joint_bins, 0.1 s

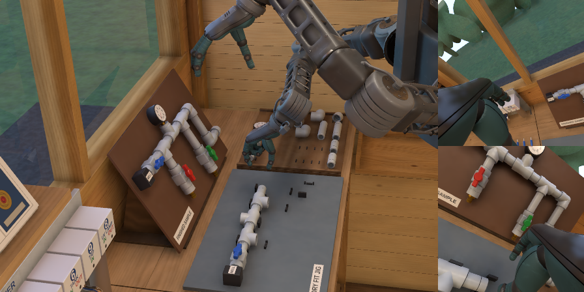R joints 59 51 -83 127 28 -97 103, 449 -188 107, 0 0 -100, 87 -49 0, 28, tips 15 17 124, 15 76 125, 6 43 74, -10 40 66. L joints 111 34 -70 88 -104 101 -129, 566 143 553, 0 0 -100, -100 0 0, 96, tips 15 12 123, 21 -106 124, 4 -106 125, -13 -107 122. Torso joints 630. Base. Camera 685 1536 1107, -6 -88 -47, -99 10 -5

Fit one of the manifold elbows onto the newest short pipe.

126 140 130 131 130 129 134 75 128 128 128 128 128 128 128 128 128 128 128 128 128 128 128 128 128 128 128 255 128 128 128 128 128 128 128 128 128 128 128 128 128 128 128 128
